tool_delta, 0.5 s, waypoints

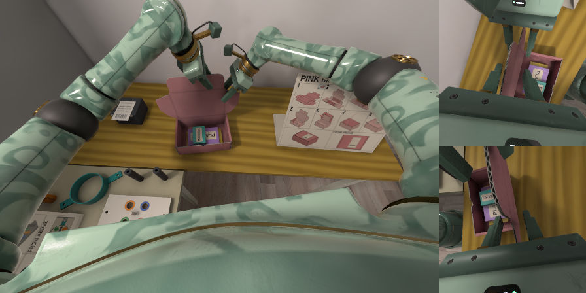R 16 412 449, -58 81 -8, -12 1 99, 40. L -39 331 433, 34 89 30, 12 27 -95, 40. Base. Head -8 62. Camera 1377, 0 88 47, 100 0 0

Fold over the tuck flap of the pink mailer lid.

R500499500500500500463 L501504499500500500500 B500500500
